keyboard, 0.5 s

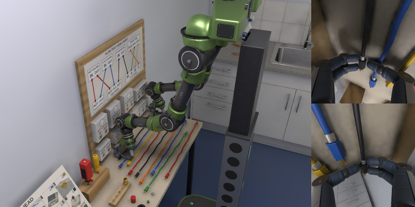R -5 1251 1825, -15 92 36, -87 -30 40, 14, tips 0 -16 128, 12 15 131, -12 16 131. L -213 1250 1365, -40 91 -10, 86 34 -39, 15, tips 0 16 128, 12 -16 131, -12 -16 131. Base. Camera 2106, 0 54 84, 100 1 0

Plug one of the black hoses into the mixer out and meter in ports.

R> d1 f5 x14 thumb 0 15 -10 index 0 -13 -6 middle 0 -13 -7 L> d1 f6 x15 thumb 0 -11 -7 index 0 11 -5 middle 0 10 -5
